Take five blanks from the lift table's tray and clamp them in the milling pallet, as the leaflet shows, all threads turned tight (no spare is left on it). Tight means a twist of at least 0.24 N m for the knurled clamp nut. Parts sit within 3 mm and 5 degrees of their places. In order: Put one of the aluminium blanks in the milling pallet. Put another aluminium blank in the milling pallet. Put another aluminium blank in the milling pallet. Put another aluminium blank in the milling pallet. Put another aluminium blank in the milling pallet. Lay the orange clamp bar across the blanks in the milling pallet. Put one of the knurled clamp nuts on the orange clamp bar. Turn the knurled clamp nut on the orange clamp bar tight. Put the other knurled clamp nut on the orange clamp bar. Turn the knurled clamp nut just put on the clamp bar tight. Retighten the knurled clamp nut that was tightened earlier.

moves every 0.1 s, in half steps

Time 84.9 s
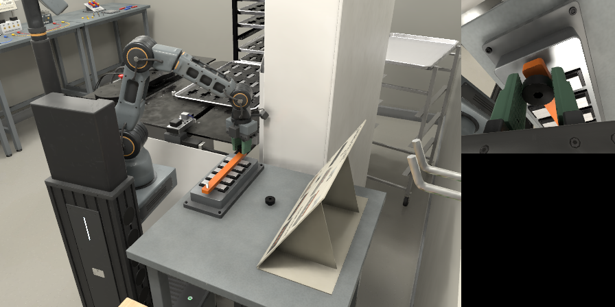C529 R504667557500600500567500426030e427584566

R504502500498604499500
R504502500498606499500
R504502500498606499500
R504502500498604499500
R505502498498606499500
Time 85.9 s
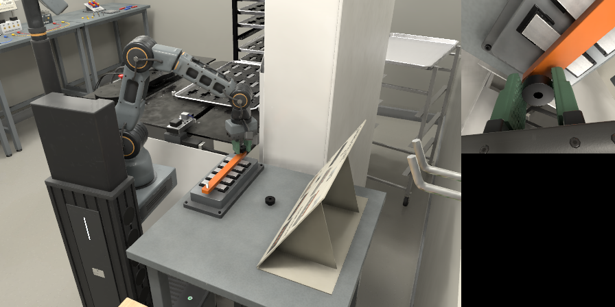C529 R504667557500600501405501470030e427584566

R502502496497598501500
R502502496497562501500
hold
hold
hold
R503502497500502500510
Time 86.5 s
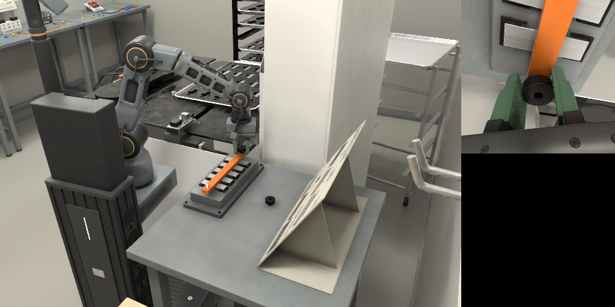C529 R504667557500600501400500507030e427584566

R502502496500502500508
hold
hold
hold
hold
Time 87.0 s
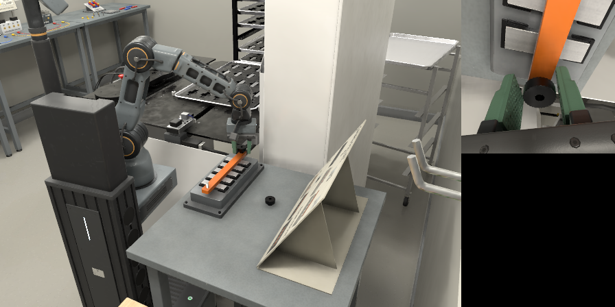C529 R504667557500600501400500508038e427584566

R501500503500474500500
R501500503500432500500
R500500500500404500500
R500500500500396500500
R499502502500396500500
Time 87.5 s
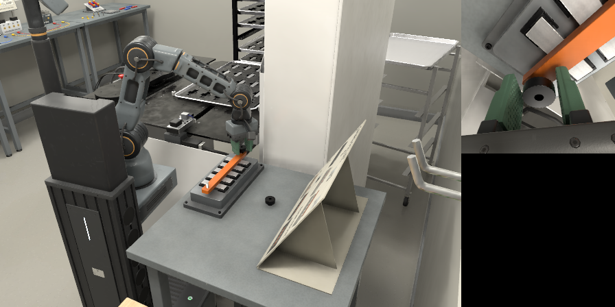C529 R504667557500600500416501446038e427584566

R499502502500396500500
R500500500500396500500
R500500500500396500500
R500500500499396502500
R500500500499394502500
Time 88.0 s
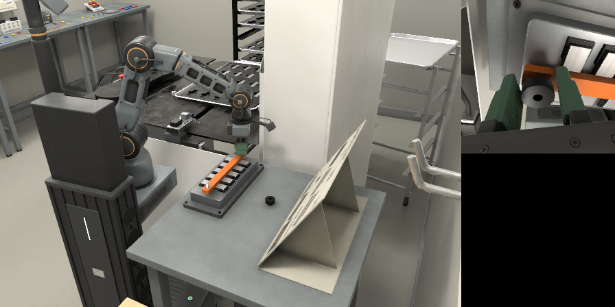C529 R504668557500600500500500400038e427584566

R500500500500394500500
R500500500502396501500
R500500500502396501500
R500500500500396500500
R500500500500396500500
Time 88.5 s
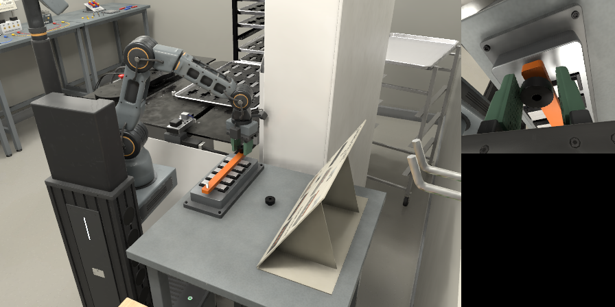C529 R504668557500600500585500447038e427584566

R500500500500394500500
R500500500500394500500
R500498500500396500500
R500500500500396500500
R500500500502394501500
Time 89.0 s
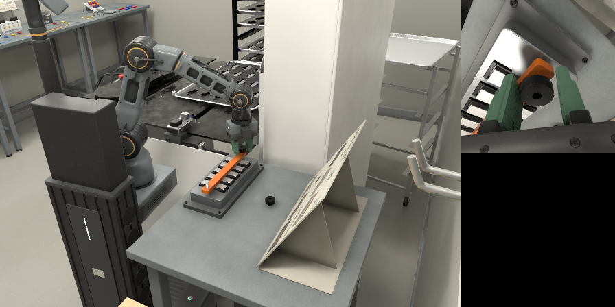C529 R504668557500600500590500544038e427584566

R500500500502396501500
R500500500500396500500
R500500500500420500482
R500500500500462500500
R500500500
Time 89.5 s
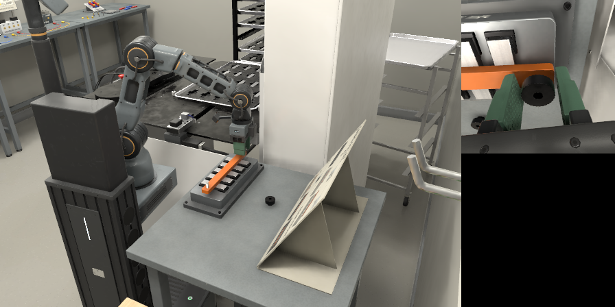C529 R504668557500600500534500594034e427584566

hold
hold
hold
R500500500500524500500
R500500500500568500500
